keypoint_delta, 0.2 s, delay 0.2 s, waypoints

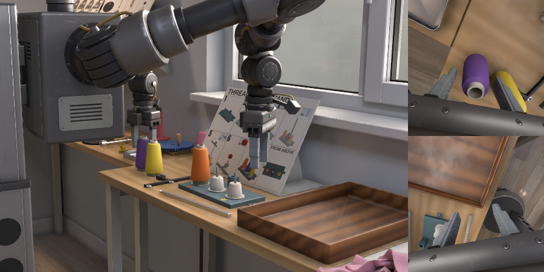R 131 315 1317, 0 100 0, -39 0 -92, 60. L -197 400 1868, 0 100 0, 79 0 -62, 68. Base. Camera 482, 0 19 98, 100 -1 0

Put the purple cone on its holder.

R500500500500501499499500500 L500502500451500539549500461 B500500500
